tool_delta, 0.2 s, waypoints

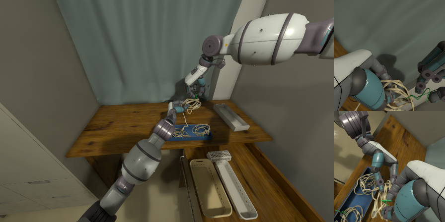R 173 299 588, 33 92 19, -94 32 8, 5, tips 22 40 153, 24 76 155, 9 55 93. L 124 376 592, 87 5 49, 49 0 -87, 0, tips 23 -51 151, 29 -69 153, 6 -70 153. Base. Head 0 36. Camera 751, 0 58 81, 100 0 0

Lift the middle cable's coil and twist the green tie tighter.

R501503505500500500501t500500500i500501500m500500500 L500500500500500500501t502479491i500515494m500506497 B500500500
